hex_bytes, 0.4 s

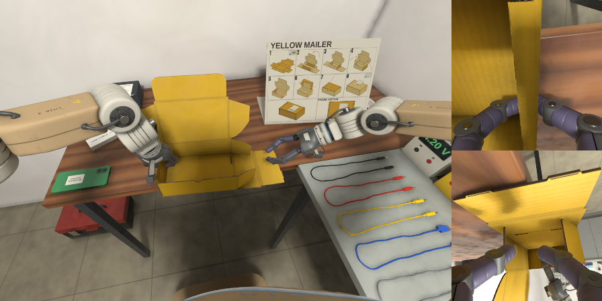R 142 490 399, -80 60 4, -13 -11 -99, 22, tips 0 -20 146, 0 19 147. L -199 523 379, -3 95 32, -99 1 -12, 3, tips 0 12 144, 0 -7 142. Base. Camera 1412, 0 76 64, 100 0 0

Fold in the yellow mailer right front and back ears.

8327479786268A2520D1E80080080080080080081B8297FC7D47F977AFFF8008358228007C083B800800800
